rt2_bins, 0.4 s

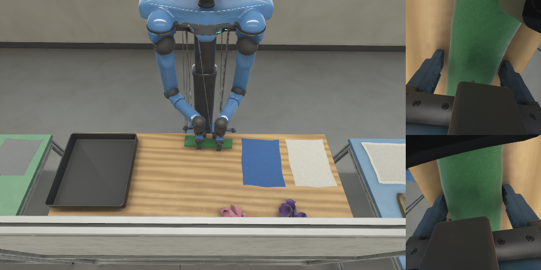R 339 -35 14, 0 0 -100, 100 -1 0, 88. L 349 94 14, 0 0 -100, -100 0 0, 88. Base. Camera 1092 -19 1278, -54 1 -84, 0 100 1

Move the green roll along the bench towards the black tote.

0 129 128 128 128 128 128 34 128 127 128 128 128 128 32 128 128 128
